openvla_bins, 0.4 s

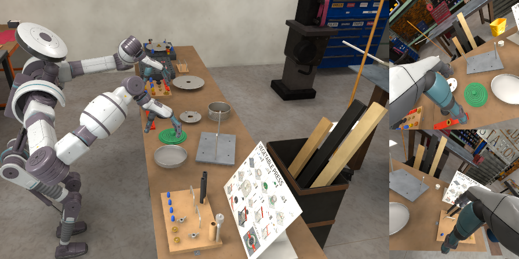R -145 7 1421, -3 84 53, 99 8 -6, 119, tips 21 -14 152, 30 130 154, 6 130 155. L -220 -257 1785, -3 84 54, -95 15 -28, 119, tips 22 14 152, 30 -130 154, 6 -130 154. Base. Camera 1107, 3 -84 -54

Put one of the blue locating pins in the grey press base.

133 134 119 126 139 133 255 128 128 128 128 128 128 128 128 128 128 128 128 128 128 128 255 128 128 128 128 128 128 128 128 128 128 128 128
